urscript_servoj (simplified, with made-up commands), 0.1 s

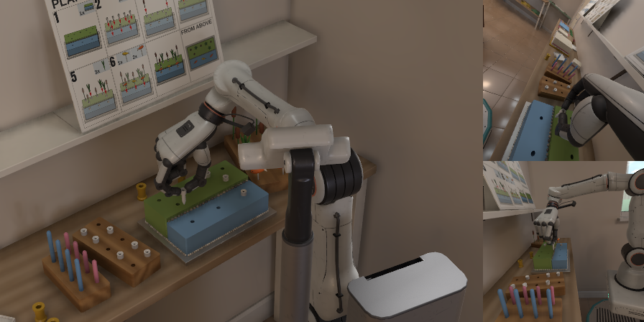R joints -1 -1 99 -109 -100 116, 486 154 133, 0 5 -100, -1 100 5, 0, tips 24 51 154, 26 81 156, 9 64 89, -14 60 80, -31 59 72. Torso joints 301. Base. Camera -924 670 1292, 74 -35 -58, -43 -90 0
servoj([-0.0155, -0.0102, 1.7210, -1.8986, -1.7525, 2.0229])
rq_move(255)
set_thumb([0.024, 0.051, 0.154])
set_index([0.026, 0.081, 0.156])
set_middle([0.009, 0.064, 0.089])
set_ring([-0.014, 0.060, 0.080])
set_little([-0.031, 0.059, 0.072])
set_torso([0.301])
set_base([0.000, 0.000, 0.0000])

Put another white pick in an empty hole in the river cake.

servoj([0.0845, -0.0059, 1.7354, -1.8858, -1.8288, 1.9755])
set_thumb([0.025, 0.058, 0.151])
set_index([0.027, 0.074, 0.153])
set_ring([-0.015, 0.060, 0.079])
